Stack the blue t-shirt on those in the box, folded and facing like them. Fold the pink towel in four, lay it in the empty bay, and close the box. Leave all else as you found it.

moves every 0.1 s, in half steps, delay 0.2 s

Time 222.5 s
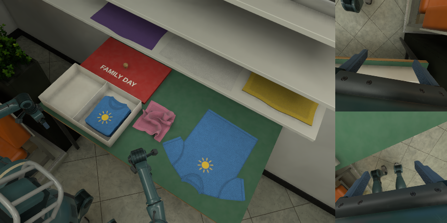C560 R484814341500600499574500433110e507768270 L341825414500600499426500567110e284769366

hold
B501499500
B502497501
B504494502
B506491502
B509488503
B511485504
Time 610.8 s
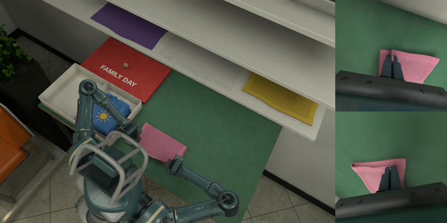C560 R530851361504594533450530419002e579771295 L472851397503599514552487584003e416769432

hold
hold
R503500503501500501510 L501500501499500501510
R503498503501500501519 L503498503496500501519
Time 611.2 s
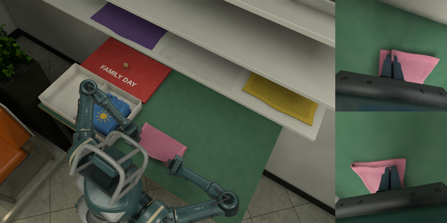C560 R530851361504594533450530419002e579771295 L472851397503599514552486584003e416769432

R500498497500500500500 L500496500496500501500
R496496493496500501507 L494496494496500504506
R492496486493500504500 L490496484493500504500
R488494481490500507500 L488494479490500507500
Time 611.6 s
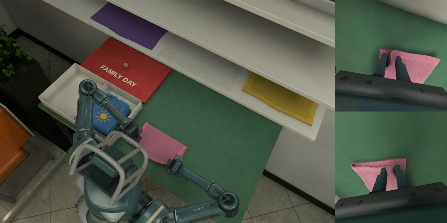C560 R530851361503594533450530419024e580771295 L472850397501599512552489585024e416769432

R485490479487500507500 L485490479489500508500
R488484479487500507506 L488484481489500508506
R490468484490500507500e496474490 L492468486491500505500
R495456489491498505504e495468489 L496456490494500503504
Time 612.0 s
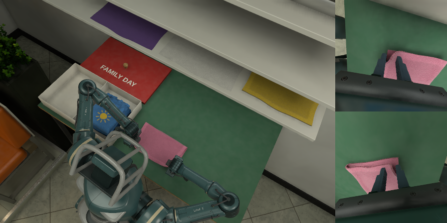C560 R527849357499597525448521417028e579769294 L470848393496600505553498585028e415769432

R503456492496494501500 L506456500496500499500
R510462493499486499505 L520460509499500496505
R517466489500478497500 L535464513499504493500
R521468488499474496500 L541466513499506493500
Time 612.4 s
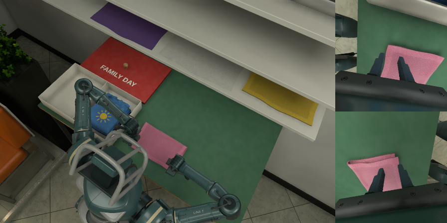C560 R527840354496598521451516415038e579764291 L470840392496600500553502585038e412765431

R513480490497482497500 L527478510499504496500
L511492506
R500500500500500500500
hold
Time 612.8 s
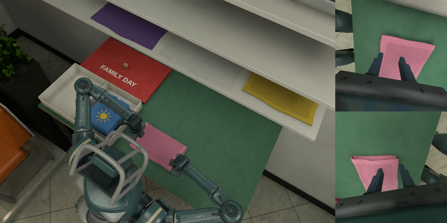C560 R530835352495598519464516408039e579762285 L476834394500600500555500583039e413763431

R501502499500498500503 L503500500500504500503
R510502493501490499500 L523500503501516501500
R519502488500480497503 L544498508501528501503
R523502486501476496500 L558498508503534500500e555488497
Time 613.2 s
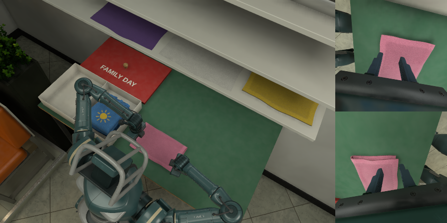C560 R530835352494598519465516408042e579762284 L477834394500600500557500582042e413763431

R520500486501476496500 L561498508503536500500
R520500486501476499500 L561496505503536500500
R520502486501474499503 L562498501503536500500
R517502489500474497500 L564498500503534500500
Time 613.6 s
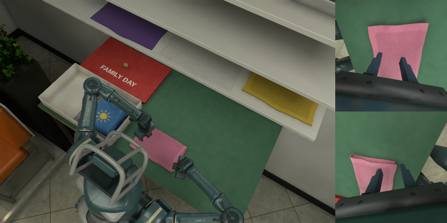C560 R535835349494598519482518403043e580764278 L489833396499600502576500565044e425761431

R514502489501476496500 L564500500503534500504
R514502492501476496500e499500482 L562500498503536500500
R511502492501476496500 L562500495504536501500
R510502496501476496500 L561498494503536500500
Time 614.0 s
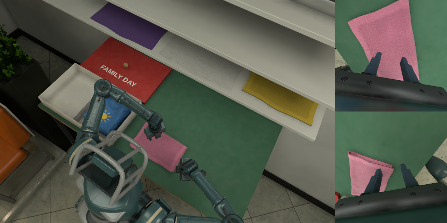C560 R538835347492598519501519402046e580767272 L503833396499600504590499543048e437762429

R506504497500474497503 L557500493501534501500
R500502503501470496500 L558502491500534503500
R496502510502468493504 L558502488500532503503e556504474
R490502515500466492500 L561502486499532504500
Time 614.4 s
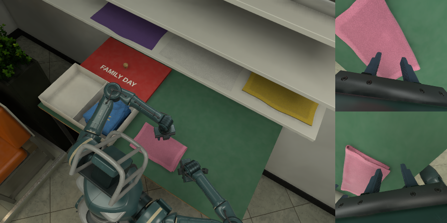C560 R540836346490598518520520404046e580767270 L516833395499600505598501518048e449763425

R485504520500466492500 L565504484499532504500
R483504522502466493500 L565508481499532504500
R480506525502466493500 L565508479500532506500
R478506526500466492500e496486548 L564510480500532506500
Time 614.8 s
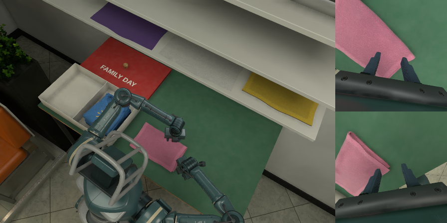C560 R538837349492598517545519413050e580766276 L529834392496600505600504494051e462766419

R477506528502466490500 L558512483499532504500
R480508525503466492500 L550514485499532504500
R481512521502466493503 L541516485499532504500
R486514517502466493500 L533520488499530504500e530512465
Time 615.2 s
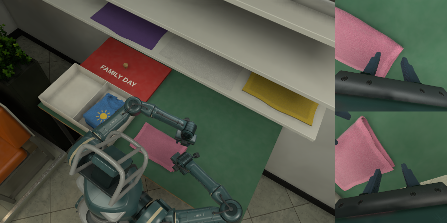C560 R533838355494599516567516427050e579764286 L542836388493600505595508470051e475771410

R490516513502468493500 L521524493499530504500e526514472
R494530506500478494500 L511532497500520503500
R499542501500490497500 L504544499501510501500
R500540500 L500542500500502500500
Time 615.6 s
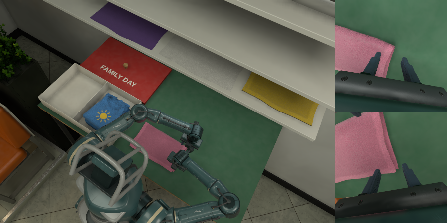C560 R530841358495599515583513445053e579765293 L548841386490599505586511450051e482774402

R500528500 L500528500
R500516500500500500500 L500514500
hold
hold
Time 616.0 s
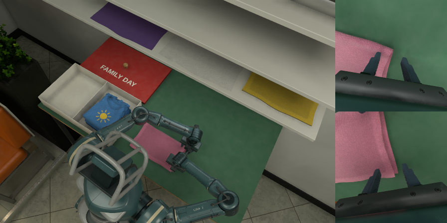C560 R530849358495599515584512447053e579769295 L549848386490599505585511448051e483779402

hold
R500514492 L496514496
R500528483 L493528493
R500528486 L494530494
R500520494 L497520497
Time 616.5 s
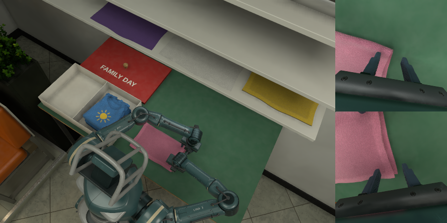C560 R530850357495599515584512448053e579770295 L548849385490599505585511448051e483780402

R500514500 L499514499
R500510500 L500510500
hold
hold
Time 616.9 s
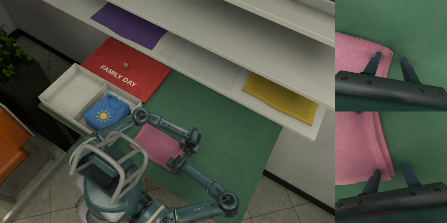C560 R530855356495599515584512448053e580773295 L548854384490599505585511448051e483783402

hold
R497504503501500501493 L497502503501500501495
R496504504503500503486 L496502504501500501488
R491504505 L496502504501500501500
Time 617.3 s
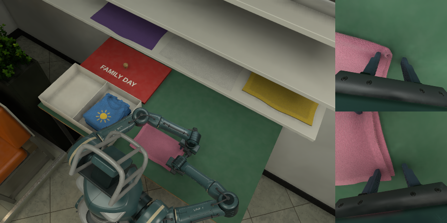C560 R530855356496599515584512448053e580773295 L547855384490599506585512448050e483783402

R491504505503500506489 L496502504501502504494
R491504505503500506500 L494502506503502506500
R493502504503500506493 L494502506504500504493
R491504505504500507500e501500496 L494502506504500504500
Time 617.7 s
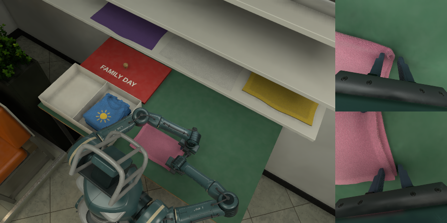C560 R529855356493598517584515448033e580774295 L546855385487599507584515448033e483783402

R494502506504500507492 L496502504503500506493
R491502505505500509500 L494502506504500507500
R494502506507500510493 L494502506505500509492
R493502504510500513500 L493502507508500511500
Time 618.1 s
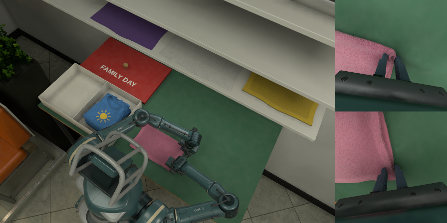C560 R528855357489598519583519448019e580774294 L545855386483598510583520449020e484783400

R491502505508500514494 L493502504508500514496
R491504505505498511500 L491504505505500511500
R496506507503500506500 L493504504503500506500
R496506507
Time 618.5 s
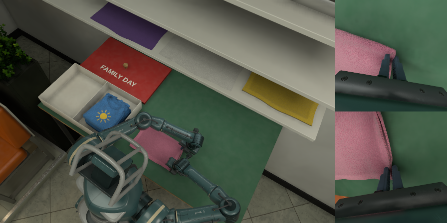C560 R526855358480595524581530449007e581776290 L544854387475596515581529450009e487784396

R497506506
L497504503500500500495
L497504503500500500495e500492497
Le501492499
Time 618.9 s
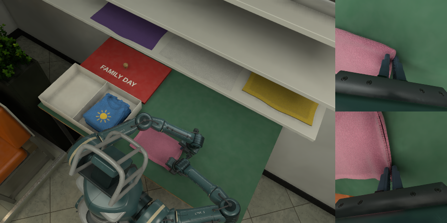C560 R525855358479594525580531450006e581777289 L543854387474595516581531450007e487784396

hold
hold
hold
hold
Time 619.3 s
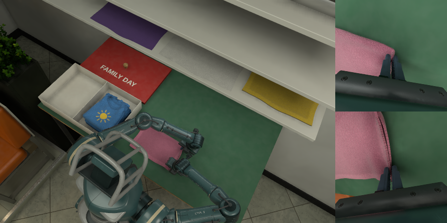C560 R525855358479594525580532450006e581777289 L543854387474595516581530450006e487783396

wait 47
R500494503 L497492506
R499480504499498499500 L494480506500500500500
R493464507496498499500 L491464508499500499500
R487450507494498497500 L487452510497500497500
R483446511494500497500 L483450511496500496500
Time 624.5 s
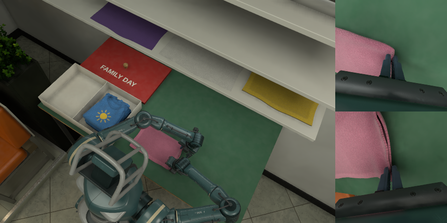C560 R525852359479595524581531450006e581776290 L542852388474595515581530450005e487781397

R479448512494500497500 L479450512496500493500
R474454516496500496500 L476454515496500493500
R470458521496500496500e482466542 L471458519496500493500
R466464522496500496500e479464545 L468464522494500494500e454468539
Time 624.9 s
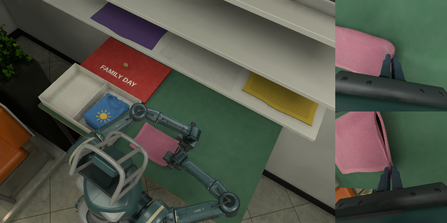C560 R521841361481596520582527449006e580770294 L538841390479597513582525449005e481775404

R464466523497500494500 L464466523495500491500
R461470523497500494500 L461472523495500491500
R458476526497500494500 L460476525493500490500
R456480529494500494500 L460480528493500490500
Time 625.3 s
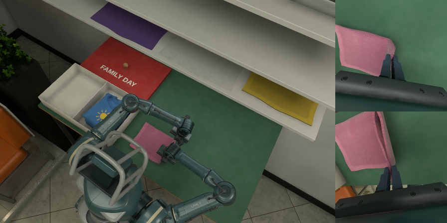C560 R514833366485597518583522448006e575762304 L531833395485598510584518448005e471768412

R456482529494500494500 L458480529493500490500
R454484527497500494500 L457486527493500490500
R454488527497500494500 L457490527493500490500e436494531
R454496527496500493500 L456496529493500490500
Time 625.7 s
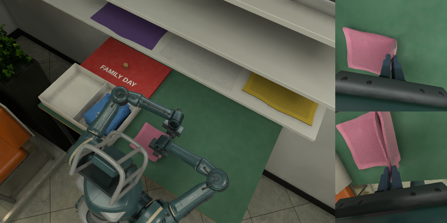C560 R505829372490598514584516448006e568758316 L522829400492600505585509448005e458766422

R453502529496500493500 L456500529493500490500
R454508530497498494500e451494550 L456508529493500490500
R456514529496500496500e451498547 L457514527495500491500
R457520527496500496500 L457520527495500491500
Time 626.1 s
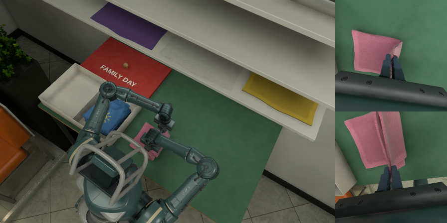C560 R494828378495599511584510447006e558755327 L513828406500600500585500447005e444766428

R457522527497500494500 L458524526493500490500
R458524526497500494500 L458526526493500490500
R460526525497500494500 L461526526495500491500
R461530523497500494500 L463530525495500491500
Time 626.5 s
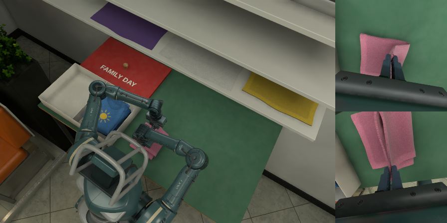C560 R485832384499600509585506447006e547756338 L503833412507600495585492448005e429770432

R461534523497500494500 L464534523495500491500e443518502
R466538522496500496500 L466538522495500491500
R471540519497500497500 L471540519495500491500
R477540517499500496500 L479540515496498493500
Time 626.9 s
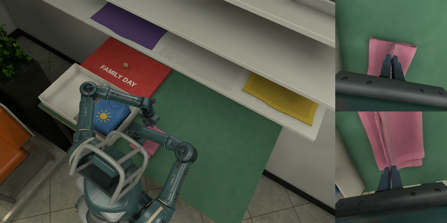C560 R477839389503600506585501447006e537760346 L495839417513599491584484448005e416775433

R483536511 L483536511497500494500
R490526507499500499500 L490526507
R496518504 L496518504499500499500
L497510503
